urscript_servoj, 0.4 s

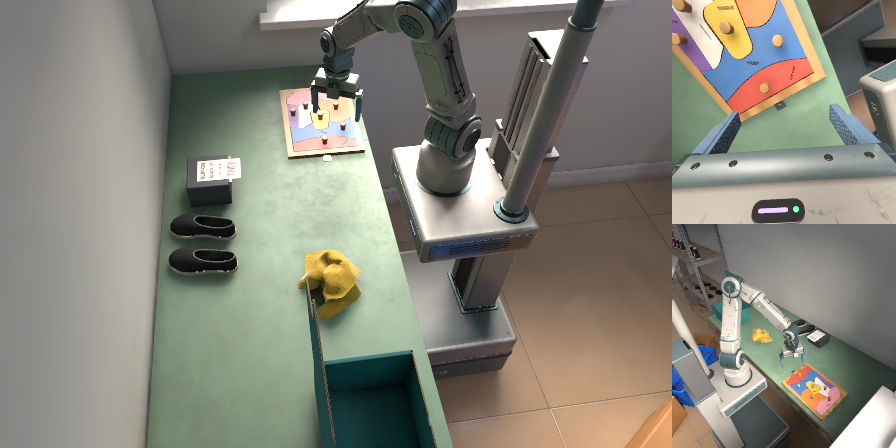R joints -35 21 -83 134 28 47 49, 316 -205 943, 0 -1 -100, -90 44 0, 110. Torso joints 474. Base. Camera 535 1014 1936, -12 -63 -77, -99 16 1
servoj([-0.6097, 0.3581, -1.4525, 2.3329, 0.4879, 0.8239, 0.8468])
rq_move(0)
set_torso([0.474])
set_base([0.000, 0.000, 0.0000])

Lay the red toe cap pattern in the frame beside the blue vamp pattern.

servoj([-0.6952, 0.3367, -1.5328, 2.3479, 0.4516, 0.8387, 0.8724])
set_base([0.000, 0.000, 0.0001])
